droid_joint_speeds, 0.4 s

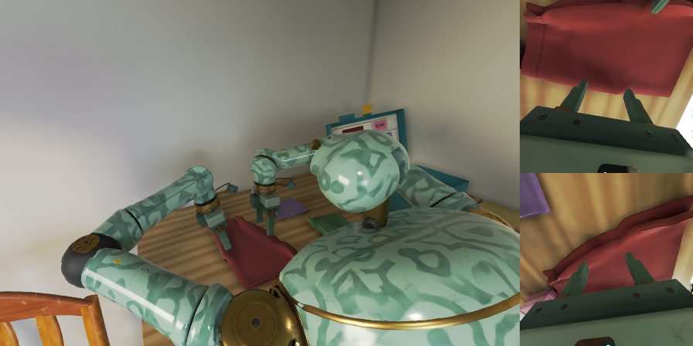R joints 139 0 -107 77 -86 91 -49, 567 66 63, -1 9 -100, -100 -5 0, 67. L joints 132 51 -97 107 140 -100 -2, 563 204 63, 2 -21 -98, -100 -4 -1, 66. Torso joints 86. Base. Camera -73 298 544, 86 -31 -40, -37 -93 -8

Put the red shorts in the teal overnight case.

[-0.07, 0.00, -0.02, 0.04, -0.04, -0.08, 0.07, 0.39, -0.09, 0.02, 0.00, 0.03, -0.11, 0.07, -0.02, 0.40, 0.000, 0.000, 0.000, 0.000]
